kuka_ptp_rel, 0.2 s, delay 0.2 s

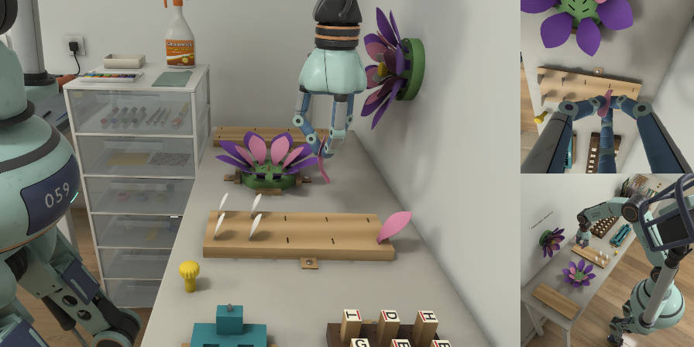R joints -4 32 96 -1 45 17, 515 32 140, 1 0 -100, 98 -22 1, 1, tips 0 -10 146, 7 4 146, -6 3 146. Torso joints 290. Base. Camera 481 -534 365, -10 89 -44, 99 13 3

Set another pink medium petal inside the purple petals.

PTP_REL {A1 -5.22, A2 -2.04, A3 4.42, A4 -1.02, A5 -2.47, A6 17.80}
GRIP(0.0)
